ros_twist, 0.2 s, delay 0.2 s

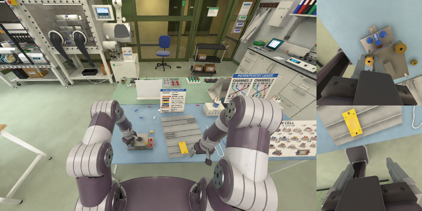R 289 -263 186, 1 0 -100, 0 -100 0, 94. L 413 196 95, 0 0 -100, 82 -58 0, 25. Base. Camera 25 -2 868, 72 -1 -69, -1 -100 0

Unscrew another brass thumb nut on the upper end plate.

right_twist: {linear: {x: 0.000, y: 0.000, z: 0.000}, angular: {x: 0.00, y: 0.00, z: 0.00}}
right_gripper: {position: 0.094}
left_twist: {linear: {x: 0.000, y: 0.000, z: 0.000}, angular: {x: 0.00, y: 0.00, z: 2.21}}
left_gripper: {position: 0.016}
cmd_vel: {linear: {x: 0.000, y: 0.000}, angular: {z: 0.00}}
